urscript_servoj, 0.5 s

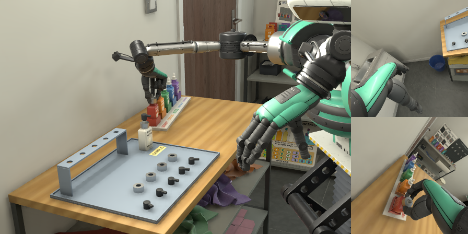R joints 89 61 -79 71 55 -115 126, 500 -535 114, 0 -1 -100, -56 -83 1, 22, tips 15 28 124, 24 64 125, 6 66 125, -10 43 56, -22 42 51. L joints 1 70 47 133 80 -101 28, 370 363 275, 0 0 -100, -100 0 0, 96, tips 15 12 123, 21 -106 124, 4 -106 125, -13 -107 122, -28 -104 102. Torso joints 230. Base. Camera 653 1094 636, -14 -93 -34, -99 16 -3
servoj([1.5467, 1.0630, -1.3776, 1.2324, 0.9642, -2.0099, 2.1994]) # right
rq_move(196) # right
set_thumb([0.015, 0.028, 0.124]) # right
set_index([0.024, 0.064, 0.125]) # right
set_middle([0.006, 0.066, 0.125]) # right
set_ring([-0.010, 0.043, 0.056]) # right
set_little([-0.022, 0.042, 0.051]) # right
servoj([0.0193, 1.2147, 0.8246, 2.3246, 1.4011, -1.7606, 0.4812]) # left
rq_move(0) # left
set_thumb([0.015, 0.012, 0.123]) # left
set_index([0.021, -0.106, 0.124]) # left
set_middle([0.004, -0.106, 0.125]) # left
set_ring([-0.013, -0.107, 0.122]) # left
set_little([-0.028, -0.104, 0.102]) # left
set_torso([0.230])
set_base([0.000, 0.000, 0.0000])

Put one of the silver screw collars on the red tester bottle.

servoj([1.5078, 1.2879, -1.3824, 1.5780, 0.8783, -1.7197, 1.7891]) # right
rq_move(179) # right
set_thumb([0.015, 0.025, 0.125]) # right
set_index([0.025, 0.067, 0.126]) # right
set_middle([0.006, 0.070, 0.125]) # right
servoj([0.0195, 1.2133, 0.8262, 2.3258, 1.4013, -1.7622, 0.4811]) # left
set_base([0.000, 0.000, -0.0001])
